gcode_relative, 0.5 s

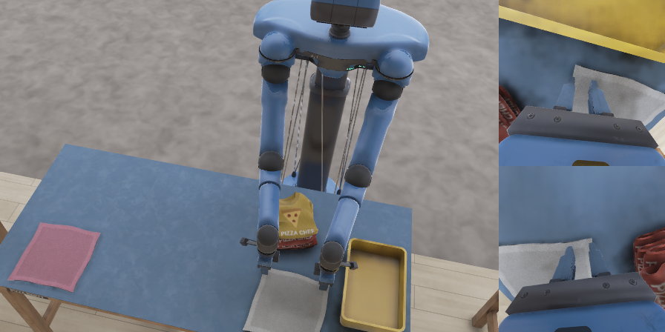R 691 -116 44, 0 0 -100, -100 -2 0, 28. L 706 106 44, 0 0 -100, 100 5 0, 28. Base. Camera 1569 -5 1691, -63 -13 -77, -22 98 1

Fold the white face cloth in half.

T1 G91 G1 X0.2 Y0.0 Z-7.5
T2 G91 G1 X0.6 Y0.0 Z-8.4
